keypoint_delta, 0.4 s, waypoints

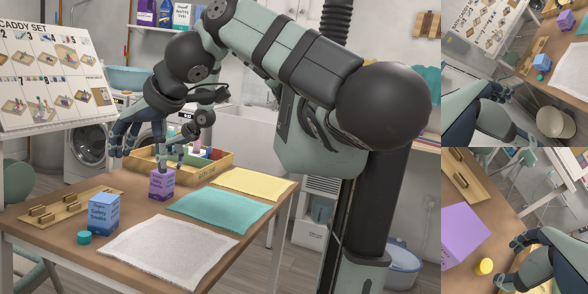R -118 394 1213, 0 100 1, -93 -1 38, 46, tips 12 10 104, 20 69 105, 5 69 105, -8 34 55. L -107 196 611, 0 100 0, 77 0 -63, 81, tips 13 10 103, 18 -89 104, 3 -89 105, -11 -90 102. Base. Camera 480, 3 25 97, 99 -12 0

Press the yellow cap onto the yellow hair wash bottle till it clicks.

R499567498496500502504501498t500501500i500499500m500499500r500500500 L500500500 B500500500
